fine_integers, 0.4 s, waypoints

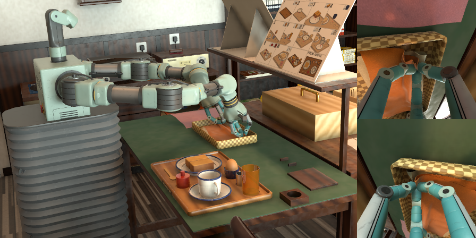R 679 -320 36, 37 12 -92, -80 55 -25, 0, tips 0 -9 145, 7 5 145, -4 3 144. L 680 -129 35, 37 -15 -92, 84 49 26, 0, tips 0 10 145, 5 -6 144, -6 -3 143. Base. Camera -201 -2000 702, 32 90 -30, 93 -36 -6
67910,-32013,3567,-13299,24052,-994,0,0,-877,14512,706,517,14500,-421,259,14442,67961,-12879,3499,14131,23427,887,0,0,959,14485,520,-576,14366,-552,-276,14308,0,0,0

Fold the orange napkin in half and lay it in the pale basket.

68083,-31691,3826,-13299,24057,-1003,2891,0,-2342,14642,2033,1173,14647,-2045,1156,14635,68117,-13180,3825,14127,23427,889,2829,0,2364,14666,2103,-1209,14643,-2077,-1229,14688,-6,6,5
